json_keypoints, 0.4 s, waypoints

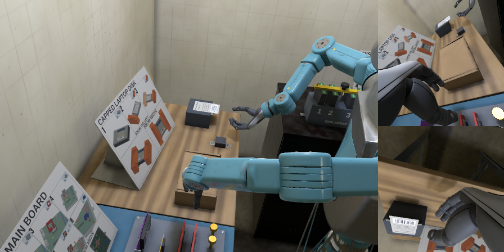R 520 -313 108, 97 -22 -7, 1 36 -93, 30, tips 15 24 125, 21 69 125, 4 69 125. L 543 223 147, -5 0 -100, -53 85 2, 56, tips 15 -11 125, 21 -82 125, 4 -82 126. Base. Camera 389 929 939, 20 -78 -59, -95 -30 7
{"right": {"points": [403.5, -286.6, 117.2, 520.1, -321.6, 131.4, 520.5, -303.7, 85.1], "thumb": [15.3, 24.4, 124.5], "index": [21.0, 69.2, 125.5], "middle": [4.0, 68.8, 125.2]}, "left": {"points": [548.7, 223.3, 267.3, 522.3, 255.2, 148.4, 563.1, 190.6, 146.6], "thumb": [14.7, -10.7, 124.7], "index": [20.8, -82.1, 125.3], "middle": [3.6, -81.9, 125.5]}, "base": [0.0, 0.0, 0.000]}

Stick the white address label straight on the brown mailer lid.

{"right": {"points": [409.8, -337.4, 101.2, 529.8, -350.4, 122.4, 529.3, -340.2, 74.0], "thumb": [14.6, 24.3, 123.8], "middle": [4.0, 69.2, 125.1]}, "left": {"points": [560.2, 207.2, 269.5, 536.6, 255.6, 155.7, 568.0, 186.6, 145.5], "thumb": [14.7, -10.8, 124.8], "middle": [3.7, -82.1, 125.6]}, "base": [0.1, -0.1, 0.000]}
